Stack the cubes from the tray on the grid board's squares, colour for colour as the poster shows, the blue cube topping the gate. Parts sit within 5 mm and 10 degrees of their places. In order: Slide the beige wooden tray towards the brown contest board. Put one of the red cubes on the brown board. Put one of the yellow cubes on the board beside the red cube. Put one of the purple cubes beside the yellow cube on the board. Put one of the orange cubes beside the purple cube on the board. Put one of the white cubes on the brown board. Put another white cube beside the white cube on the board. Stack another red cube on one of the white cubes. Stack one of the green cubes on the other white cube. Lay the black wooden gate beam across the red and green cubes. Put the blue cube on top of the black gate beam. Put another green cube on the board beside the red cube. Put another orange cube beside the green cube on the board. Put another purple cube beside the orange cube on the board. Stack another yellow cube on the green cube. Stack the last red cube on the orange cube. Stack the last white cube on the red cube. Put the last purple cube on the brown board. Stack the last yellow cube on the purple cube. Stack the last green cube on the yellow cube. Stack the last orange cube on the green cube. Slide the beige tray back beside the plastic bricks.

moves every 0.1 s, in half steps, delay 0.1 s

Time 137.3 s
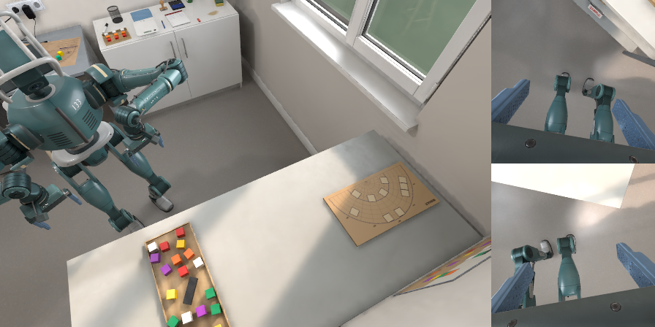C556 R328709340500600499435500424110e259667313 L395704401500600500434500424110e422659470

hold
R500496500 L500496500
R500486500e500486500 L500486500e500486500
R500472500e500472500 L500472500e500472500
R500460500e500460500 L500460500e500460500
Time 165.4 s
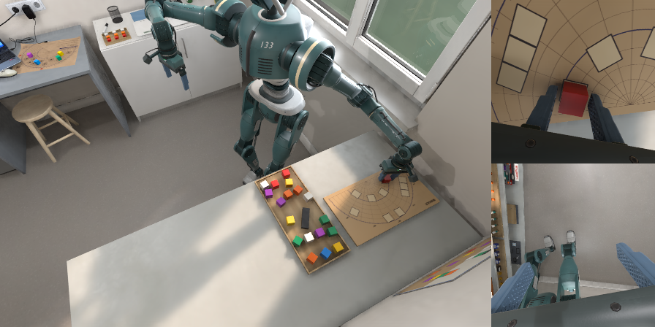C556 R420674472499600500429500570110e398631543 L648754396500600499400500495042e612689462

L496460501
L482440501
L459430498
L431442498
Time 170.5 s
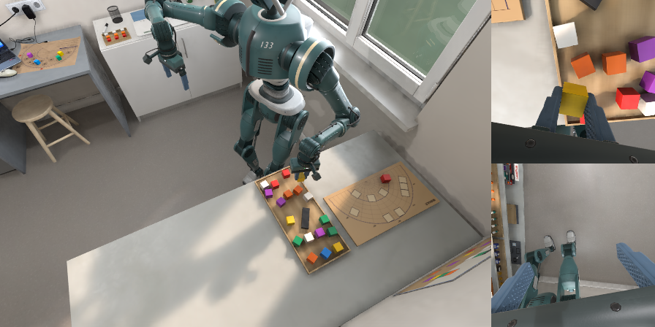C556 R420674472500600500429500570110e398631543 L553739391501600500401501486029e603701445

L603494489500478498500
L605500488500476498500
L607504486500476498500
L607506486500476498500
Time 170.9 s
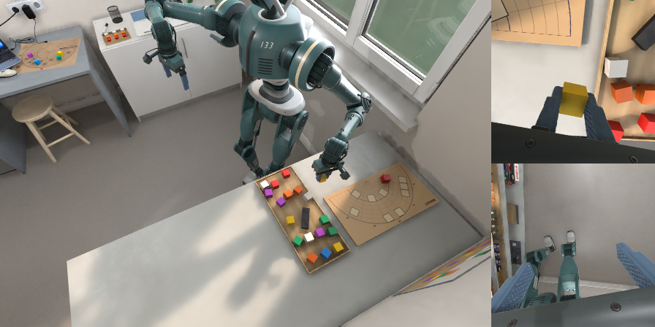C556 R420674472500600500429500570110e398631543 L578737389500600500405500467029e612692456

L605508488500476500500e498494529
L605510488500476500500e495498521
L603514489500476498500
L605514488500478498500
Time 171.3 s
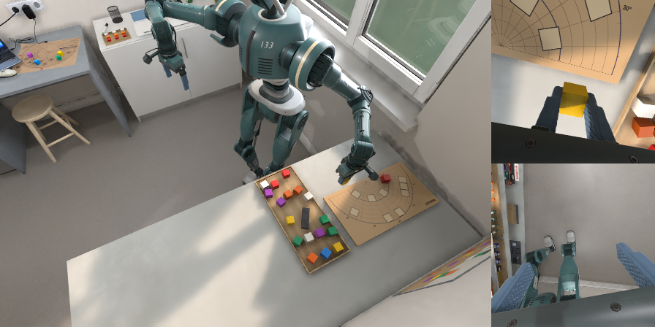C556 R420674472500600500429500570110e398631543 L600739386500600500413500451029e612690460

L605516488500478498500
L603516487500476498500
L599520487500478498500
L597524488500480498500
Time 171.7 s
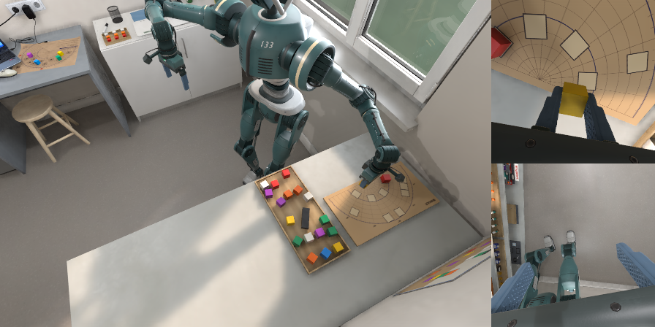C556 R420674472500600500429500570110e398631543 L620742384500600500421500438029e613689459

L585526489500482498500
L570528492500484498500
L547532493498488498500
L530536496
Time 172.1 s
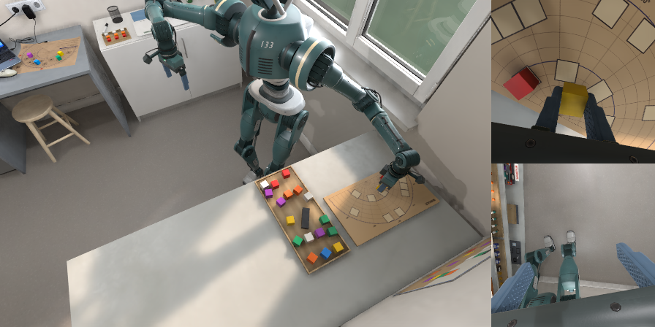C556 R420674472500600500429500570110e398631543 L639748382500600500431500427029e615688452

L514530498500498498500
L504520499
L500510500
hold
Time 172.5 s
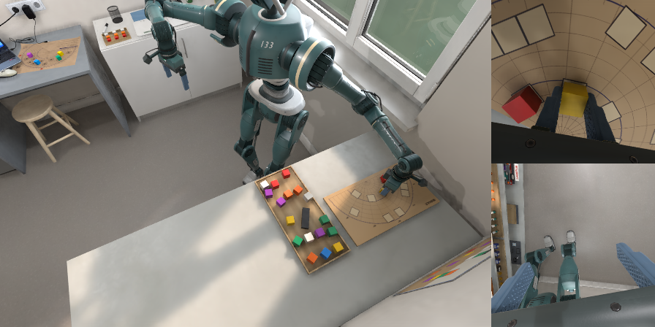C556 R420674472500600500429500570110e398631543 L642754381500600499433500426029e614689451

hold
L498500500500500502513
hold
L500500500
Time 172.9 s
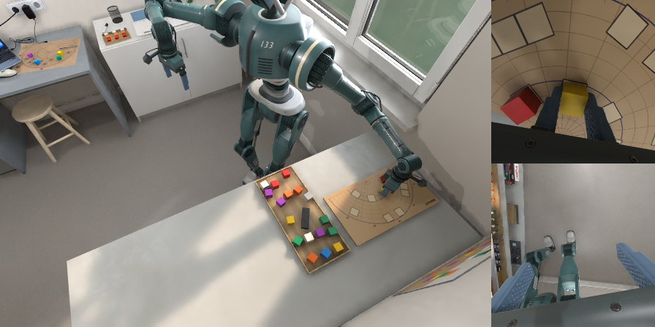C556 R420674472499600500429500570110e398631543 L642754381500600499433499426039e614689451

hold
hold
hold
L500482500
L498462500
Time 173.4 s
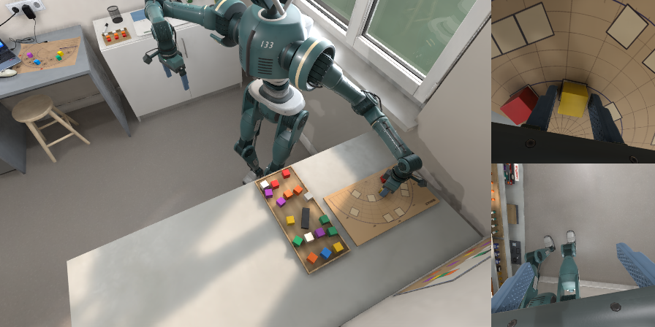C556 R420674472499600500429500570110e398631543 L642752381500600500433499426042e614689451

L486442500500502500500
L467432499500504500500
L437446499500510500500
L409470499502514500500
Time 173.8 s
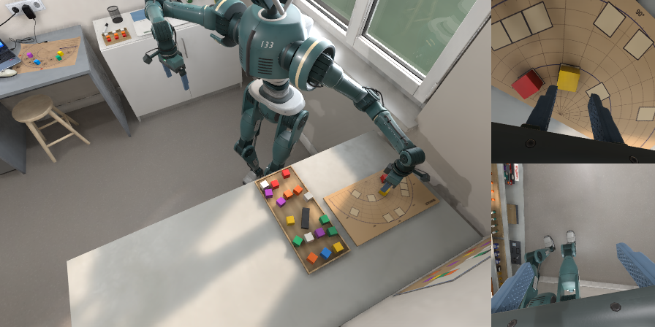C556 R420674472499600500429500570110e398631543 L635740381500600499430500429042e616687454

L397486499502516500500
L394492497500518502500
L395496499500518502500
L393498500500518502500
